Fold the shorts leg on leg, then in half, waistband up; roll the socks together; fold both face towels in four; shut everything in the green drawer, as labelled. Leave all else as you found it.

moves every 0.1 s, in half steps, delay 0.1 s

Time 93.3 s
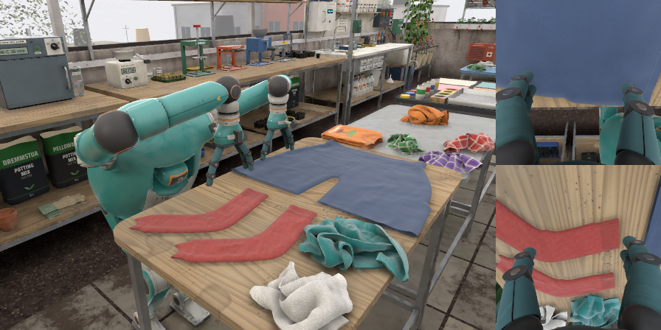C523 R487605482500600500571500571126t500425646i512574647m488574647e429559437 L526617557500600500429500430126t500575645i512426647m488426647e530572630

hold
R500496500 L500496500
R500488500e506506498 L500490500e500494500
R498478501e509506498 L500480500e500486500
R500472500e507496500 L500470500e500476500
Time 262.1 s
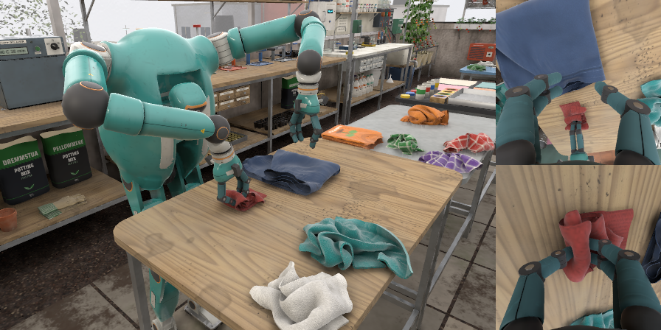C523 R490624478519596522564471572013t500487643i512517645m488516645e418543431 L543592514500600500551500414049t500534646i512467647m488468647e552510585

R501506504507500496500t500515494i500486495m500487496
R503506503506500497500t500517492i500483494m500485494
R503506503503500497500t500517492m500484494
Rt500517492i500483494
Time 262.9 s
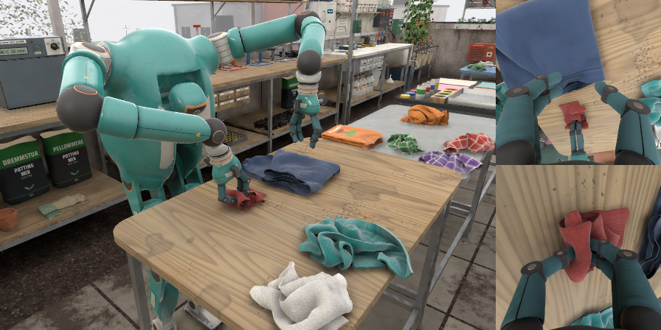C523 R491624479523594525563466570009t500490642i512516645m488515645e416544430 L543592514500600500551500414049t500534646i512467647m488468647e552510585

hold
Ri500482493
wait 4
R497504497
R494504494
R489504491
R485504487
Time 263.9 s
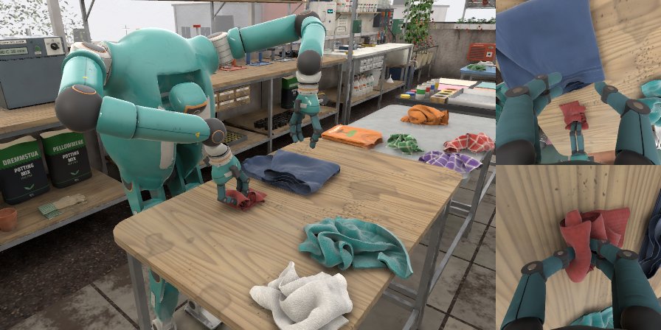C523 R490624478523594525562466570009t500490642i512516646m488515645e415544430 L543592514500600500551500414049t500534646i512467647m488468647e552510585

R482504482
R479502479
R476500476
R473500473
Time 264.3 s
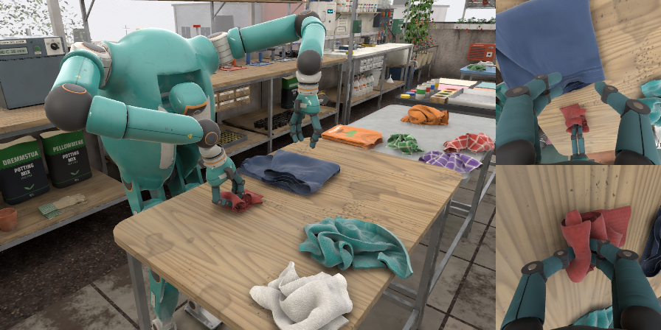C523 R486623474523594525562466570009t500490642i512516646m488515645e410543428 L543592514500600500551500414049t500534646i512467647m488468647e552510585

R473500473
R473500473e473484493
R475498474e476484493
R479498476e476490496
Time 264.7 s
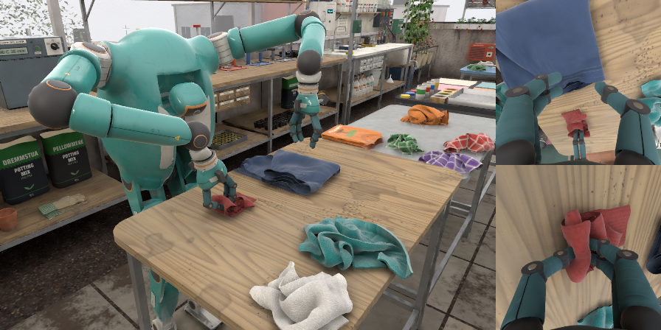C523 R480623468523594525563466570009t500490642i512516646m488515645e404540426 L543592514500600500551500414049t500534646i512467647m488468647e553510585

R483500483
R486498486499500501500
R489500489
R492500491
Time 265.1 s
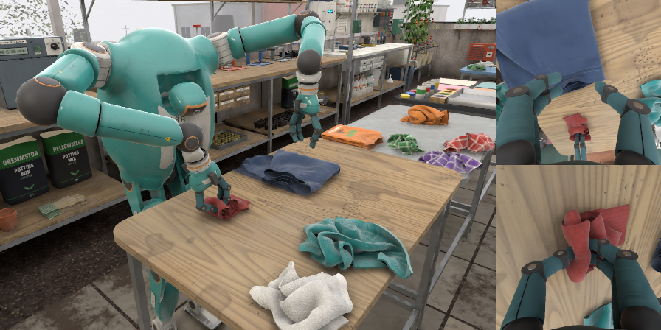C523 R477622465522594525563467570009t500490642i512515646m488515645e400539426 L543592514500600500551500414049t500534646i512467647m488468647e552510585

R497498497499500501500
R500494500496500504500
R501492501494500506500
R503492503494500506500
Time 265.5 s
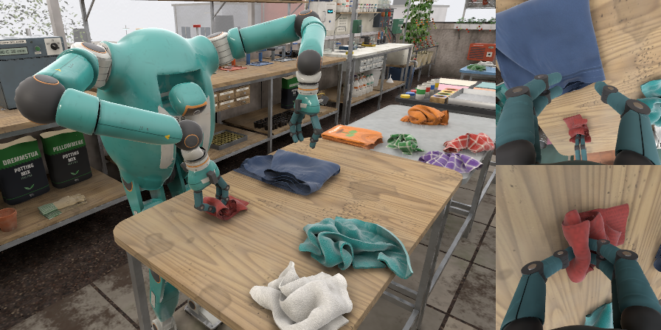C523 R477621464520595522563470571008t500490643i512515646m488515645e401538426 L543592514500600500551500414049t500534646i512467647m488468647e552510585

R503492503493500507500
R506490503493500507500
R504490504491500508500
R504490504490500510500
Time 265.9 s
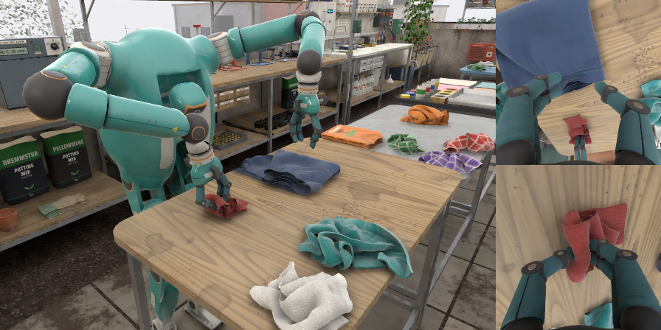C523 R477619465515597517565478573008t500489643i512515645m488515645e405536426 L543592514500600500551500414049t500534646i512467647m488468647e552510585

R506488506489500508500
R507488507487500510500
R507488507487500513500
R508486509486500514500
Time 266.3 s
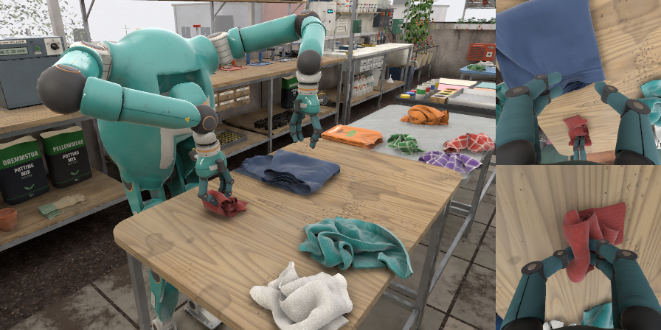C523 R478616466507599508566490574008t500489643i512514645m488514645e413533428 L543592514500600500551500414049t500534646i512467647m488468647e552510585

R510486513483500514500t500519490
R511486514482500515500
R513486516480500517500m500484494
R514486517480500517500
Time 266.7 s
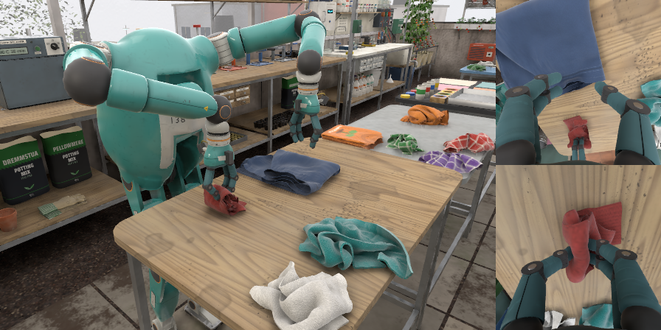C523 R481613469495600494566507575008t500489643i512514645m488514645e426530433 L543592514500600500551500414049t500534646i512467647m488468647e552510585

R515490518480500517500
R517494517480502517500
R517496517479502518500m500484494
R515500518480500520500t500520489i500484493
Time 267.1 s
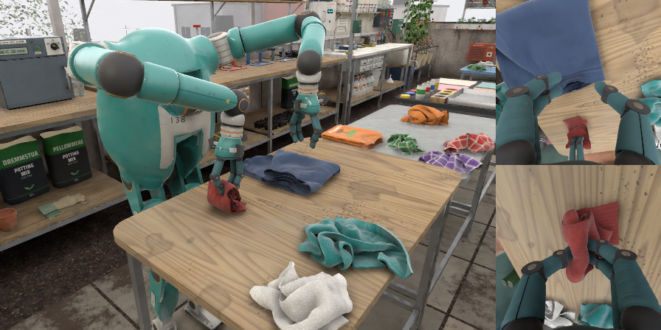C523 R484612472482596479564527572008t500488644i512514645m488513645e440529441 L543592514500600500551500414049t500534646i512467647m488468647e552510585

R515502518482500518500
R514506517480500517500
R514506517482500515500
R513508516482500515500e546506553
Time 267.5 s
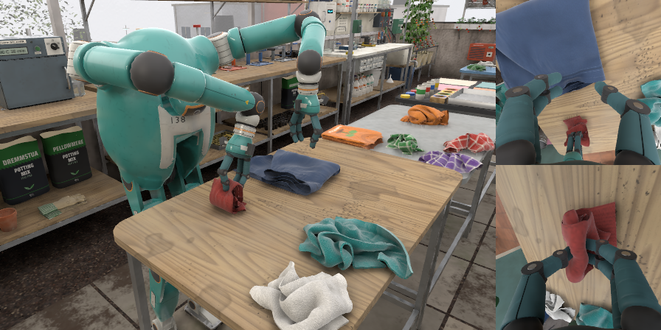C523 R487612475470589466559545566008t500488644i512513645m488513645e452530452 L543592514500600500551500414049t500534646i512467647m488468647e552510585

R513508513483500514500
R511508511484500513500t500521489
R510508510486500511500i500484494
R507510510487500513500
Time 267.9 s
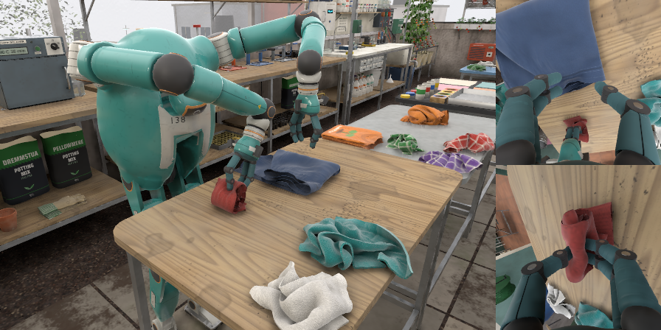C523 R489614478461581456554559560008t500488644i512513645m488513645e459533463 L543592514500600500551500414049t500534646i512467647m488468647e552510585

R507514510489500511500
R506516509489500508500
R506514506490498507500e517512534
R504514504493498507500e515506533
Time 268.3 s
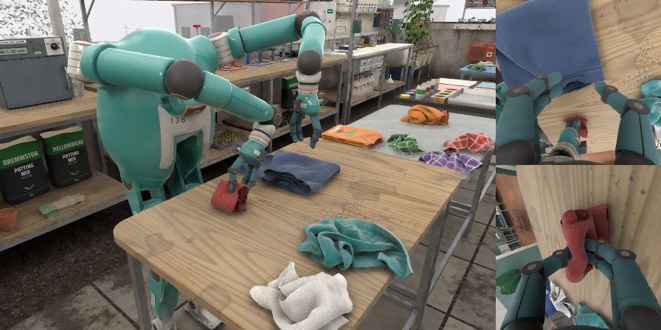C523 R490617479455574450549567555008t500487644i512512645m488512645e464537471 L543592514500600500551500414049t500534646i512467647m488468647e552510585

R504512504493500507500e514506531
R504512504493500504500e513508530
R503512503493500504500t500522488e508510525
R501510501496500504500
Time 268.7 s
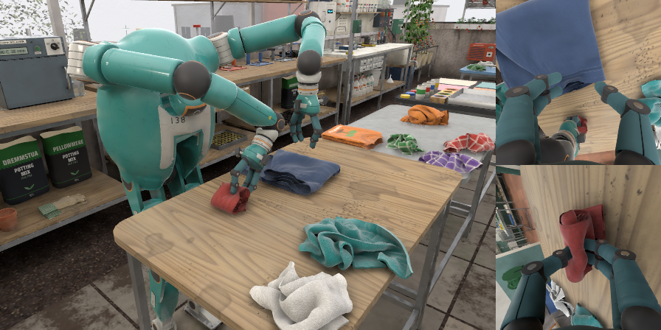C523 R491619480452569446546572552008t500487644i512512645m488512645e466539477 L543591514500600500551500414049t500534646i512467647m488468647e552510586

R500510503
R501504501499500501500
hold
hold
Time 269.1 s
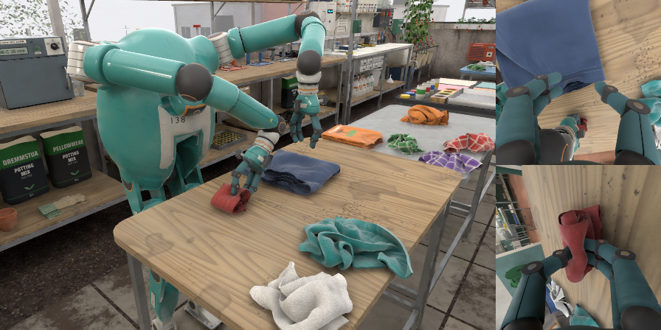C523 R491620480451568445545573551008t500487644i512512645m488512645e467540479 L543592514500600500551500414049t500534646i512467647m488468647e552510585

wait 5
R503502503
R506504506
R508504509501500499500
R510502510
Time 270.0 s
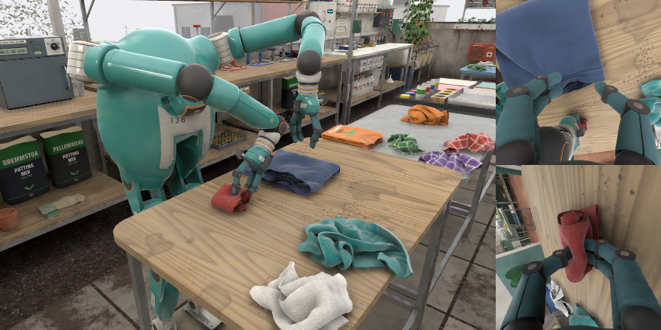C523 R492620481451568446545573551008t500487644i512512645m488512645e467541480 L543592514500600500551500414049t500534646i512467647m488468647e552510585

R510502510
R507504510
R507504510501500499500m500485494
R507502507
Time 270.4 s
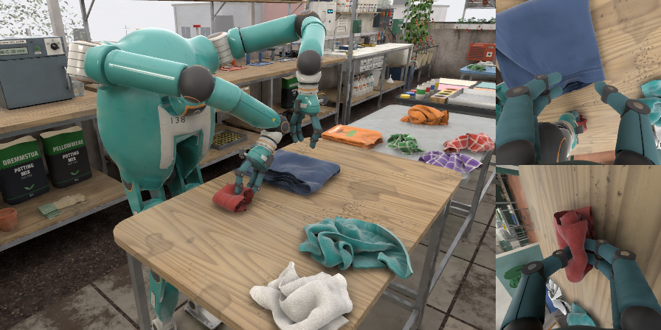C523 R494621484452569446546572552008t500487644i512513645m488512645e468542482 L543592514500600500551500414049t500534646i512467647m488468647e552510585

R504502504
hold
Ri500484493
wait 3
R503500503504500496500
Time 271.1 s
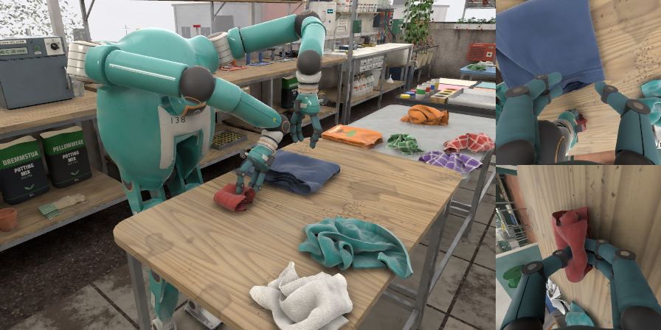C523 R495621484452569446546572552008t500487644i512513645m488512645e468542483 L543592514500600500551500414049t500534646i512467647m488468647e552510585

R506500506509500492500
R507500507511498492500
R506500506513498490500t500521489i500485494m500486495
R506498506511500489500t500519490i500486494m500487495
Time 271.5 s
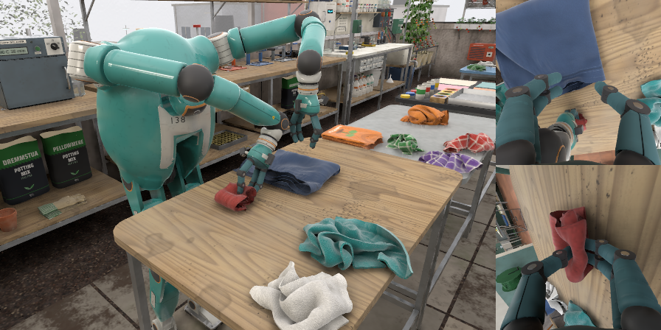C523 R496621485456575451549566557008t500487644i512513645m488512645e467540479 L543592514500600500551500414049t500534646i512467647m488468647e552510585

R507498507513500490500t500518491i500487495m500488495
R507500507513500490500t500514494i500490497m500491497
R506500506514500489500t500503499i500498500m500498500
R504498507514500489500t500496501i500503501m500503502e489482472
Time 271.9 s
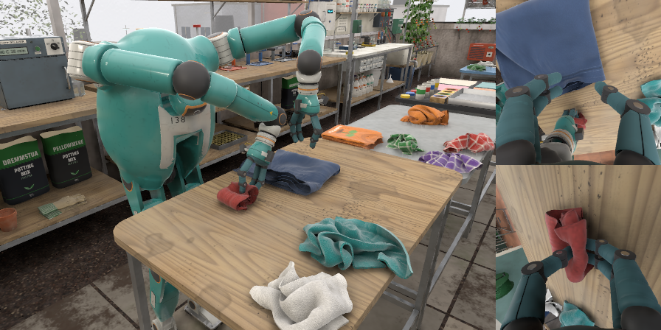C523 R497621487463583458555556562009t500487644i512514646m488513645e465537473 L543592514500600500551500414049t500534646i512467647m488468647e552510585

R506498506514500486500t500492501i500505500m500506501
R504498504514500486500t500493501i500505500m500506501
R503498503517500486500t500494500i500504499m500506500
R503498503517500486500t500494500i500504500
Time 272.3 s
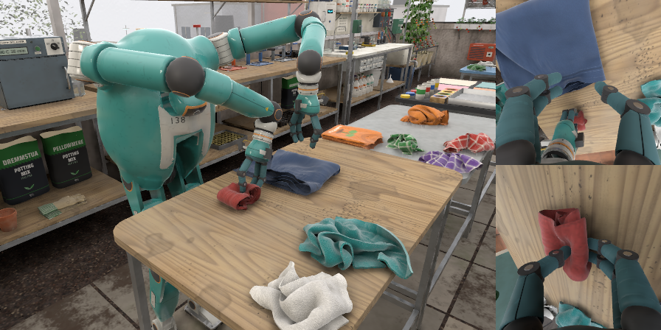C523 R499621489472590468560543568023t500479646i512519647m488519647e462534466 L543592514500600500551500414049t500534646i512467647m488468647e553510586

R501498501517500486500t500494500i500503500m500503500
R501498501517500486500t500494500i500503500m500503500
R500496500516500487500t500494500i500504500m500504500
R499490499514500489500
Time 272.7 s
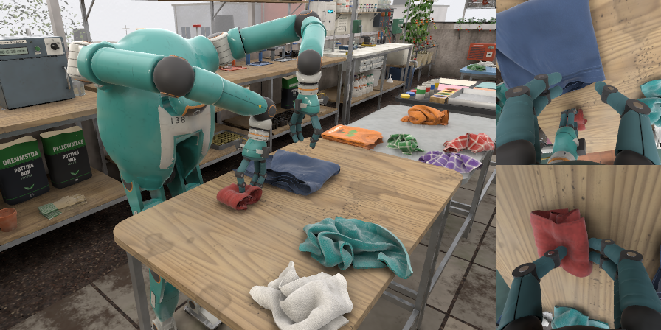C523 R499620489482596480563527572033t500473646i512523647m488523647e456533458 L543592514500600500551500414049t500534646i512467647m488468647e553510585

R499482499511500492500t500496499i500504500m500503499
R499474499509500492500
R500468500509500492500t500499500i500503500m500503500
R501464499510502493500t500501500
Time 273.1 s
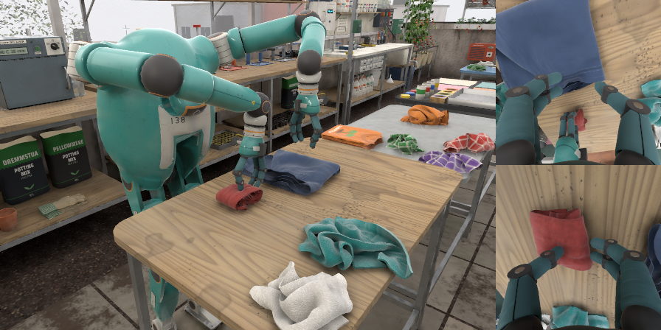C523 R499616489490599488565516574041t500468645i512527647m488526646e451530452 L543592514500600500551500414049t500534646i512467647m488468647e553510585

R499466499510502493500i500503500m500503500e479476479
R499468499509500492500i500502500
R499472496506498494500t500499500i500502500m500502500
R494476491506496497500
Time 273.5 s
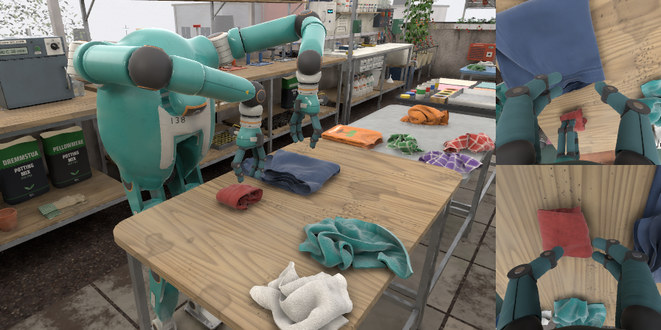C523 R499608489495600494566507575043t500469645i512530647m488529646e447526448 L543592514500600500551500414049t500534646i512467647m488468647e553510585

R489478486504496499500i500501500m500502500
R485480479501496499500m500501500
R480480474501496499500i500501500m500501500
R476480470501496499500m500501500
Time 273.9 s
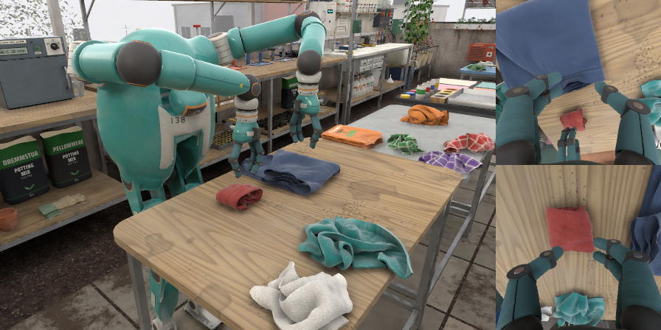C523 R497603486497600496564505577045t500468645i512530647m488531646e442523443 L543592514500600500551500414049t500534646i512467647m488468647e553510585

R473482467503496500500t500499500i500501500
R473484465503494500500
R473486465i500501500m500501500
R472486463501496499500
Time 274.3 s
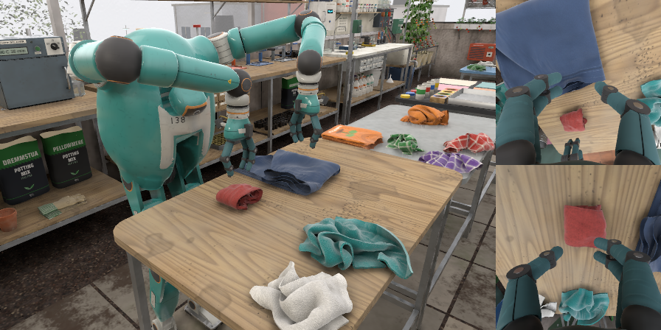C523 R491600478498600498561503579047t500468645i512531647m488531646e433521437 L543592514500600500551500414049t500534646i512467647m488468647e553510585

R470486462t500499500i500501500m500501500e456484479
R470488462501496499500e456484481
R470488462
R470490462500498500500
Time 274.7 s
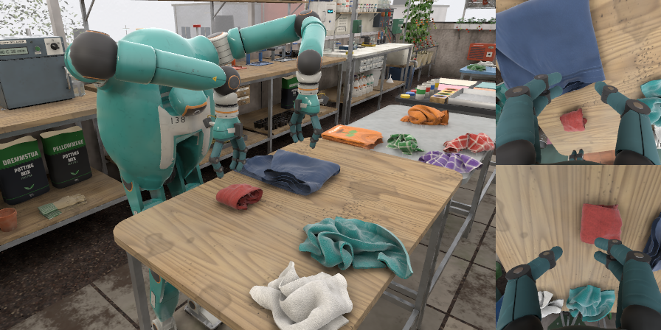C523 R484597470499600499559501581048t500467645i512532647m488532646e423518433 L543592514500600500551500414049t500534646i512467647m488468647e552510585

R472490463500498500500t500499500i500501500m500501500
R472490463503496500500
R473492465
R483496477
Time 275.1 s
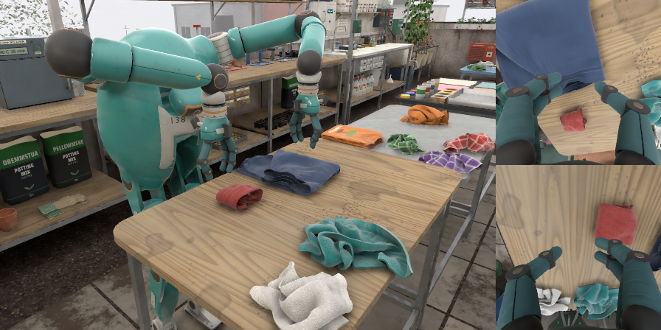C523 R478594462500600500557500582049t500466645i512532647m488533646e413517429 L543592514500600500551500414049t500534646i512467647m488468647e552510585

hold
hold
hold
R499498499 L496500499500504500500t500501500i500499500m500498500
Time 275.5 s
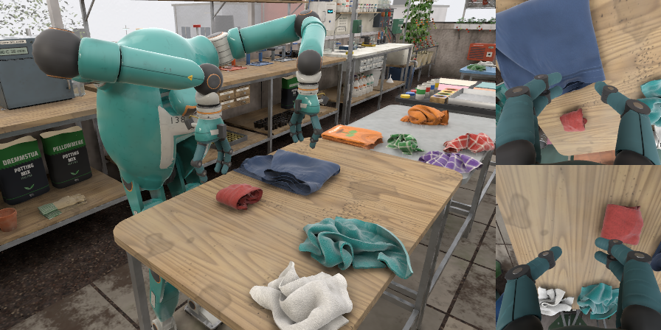C523 R477594460500600500557500582050t500466645i512533647m488533646e412517429 L543592514500600500551500414049t500534646i512467647m488468647e552510585

R499498496 L492500494500506500500t500502500i500498500
R497498494 L489500491500508500500m500498500
R497498494 L489500491500510500500t500503500i500497500m500497500
R497498494 L487500493500510500500m500498500
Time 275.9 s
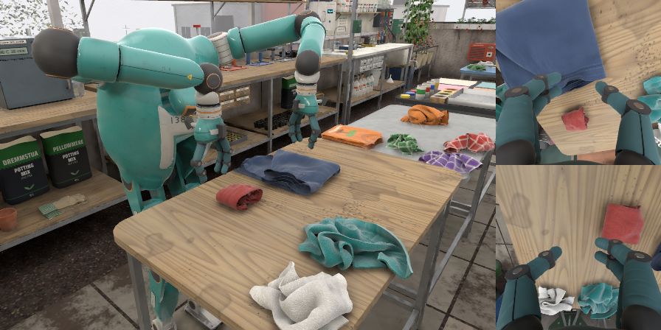C523 R476594459500600500557500582050t500466645i512533647m488533646e411517429 L541592513500600500546500411052t500535646i512466647m488466647e552510584

R497498494 L487500493500510500500t500503500i500497500m500497500
R497498494 L486502491500512500500
R496498493 L483502489500514500500t500503500i500497500m500497500
R494498491 L482502487500514500500
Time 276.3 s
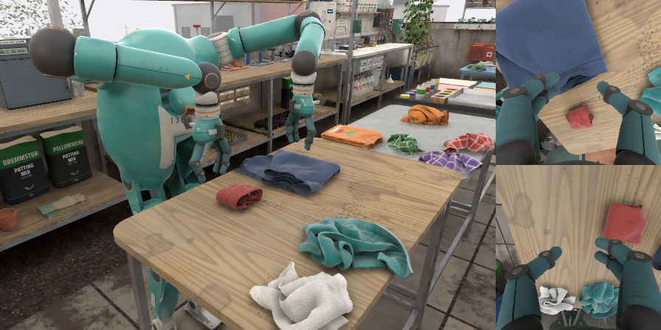C523 R476593458500600500557500582050t500466645i512533647m488533646e410517429 L538592511500600500538500408058t500538646i512463646m488463647e552510581

R496498490 L479502487500516500500t500504500i500496500m500496500
R496496490 L476502484500520500500
R494496489 L475502483500520500500t500504500i500496500m500496500
R493496487 L470504481500522500500t500504500i500496500m500496500
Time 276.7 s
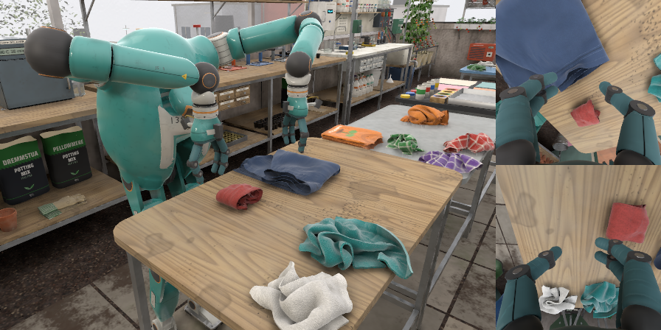C523 R474593456500600500557500582050t500466645i512533647m488533646e408516428 L533592508500600500526500403065t500542646i512460646m488460647e552511577

R493496487 L468504481500524500500i500496500m500496500
R492496486 L466506480500526500500t500504500i500495500m500495500
R493496484 L468506479500526500500t500504500
R493496484 L463508477500526500500t500505500i500495500m500495500
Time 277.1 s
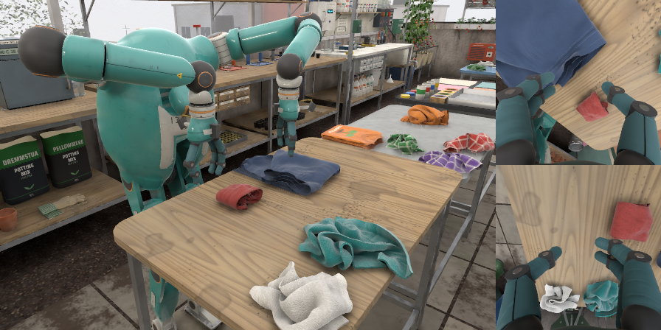C523 R473592453500600500557500582050t500466645i512533647m488533646e405516428 L526593504500600500507500400074t500546646i512455647m488455647e551512570

R490494484 L462510476500528500500
R490494484 L462512476500530500500t500506500i500494500m500494500e489502463
R492494483 L461512477500530500500t500503500i500497500m500497500
R492496483 L459512476500530500500t500507500i500493500m500493500
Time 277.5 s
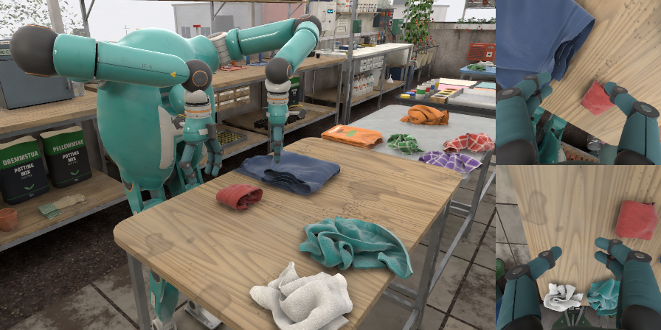C523 R471590449500600500557500582050t500466645i512533647m488533646e402515427 L518596499500600500485500401085t500551646i512450647m488450647e548513562

R490496484e486490500 L461514474500530500500t500503500i500497500m500497500
R492494483 L461516474500530500500t500507500i500493500m500493500
R493494484 L461516477499528501500t500502500i500498500m500498500
R493496484 L462518479499528501500t500507500i500493500m500493500
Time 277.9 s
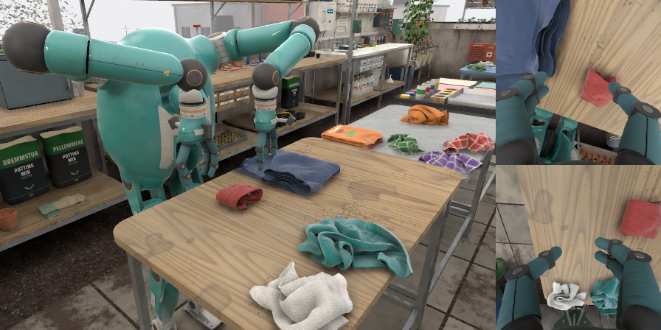C523 R469589446500600500557500582050t500466645i512533647m488533646e399514427 L509599494500600500463500407096t500557646i512444647m488444647e545516554

R490494484 L463518477500526500500t500502500i500498500m500498500
R492494486 L465518479500526500500t500507500i500493500m500493500
R493496487 L466518480500524500500t500502500i500497500m500497500
R494496489 L469522480500520500500t500505500i500495500m500495500
